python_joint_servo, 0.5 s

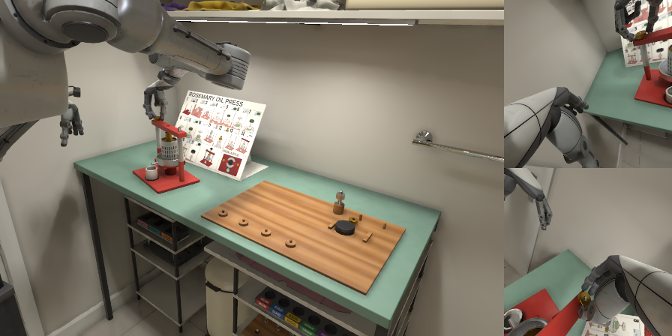R joints 68 24 -66 88 80 -56 -16, 629 109 1064, 0 0 -100, 6 100 0, 28, tips 15 29 134, 26 73 136, 7 72 136, -11 44 70. L joints -6 13 -36 144 -30 -114 55, 371 238 1031, 0 0 -100, -82 -57 0, 104, tips 9 10 133, 25 -112 135, 6 -113 135, -11 -113 131. Torso joints 904. Base. Camera -316 -718 1370, 84 38 -38, 43 -90 3
right.servo_j([1.180, 0.417, -1.160, 1.530, 1.401, -0.976, -0.275])
right.gripper.move(0.028)
right.move_thumb(0.015, 0.029, 0.134)
right.move_index(0.026, 0.073, 0.136)
right.move_middle(0.007, 0.072, 0.136)
right.move_ring(-0.011, 0.044, 0.070)
left.servo_j([-0.113, 0.235, -0.628, 2.510, -0.531, -1.995, 0.954])
left.gripper.move(0.104)
left.move_thumb(0.009, 0.010, 0.133)
left.move_index(0.025, -0.112, 0.135)
left.move_middle(0.006, -0.113, 0.135)
left.move_ring(-0.011, -0.113, 0.131)
torso.move(0.904)
base.move(0.000, 0.000, 0.000)

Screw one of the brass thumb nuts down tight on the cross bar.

right.servo_j([1.168, 0.423, -1.171, 1.562, 1.318, -0.958, -0.146])
right.gripper.move(0.017)
right.move_thumb(0.016, 0.035, 0.134)
right.move_index(0.026, 0.066, 0.136)
right.move_middle(0.007, 0.067, 0.136)
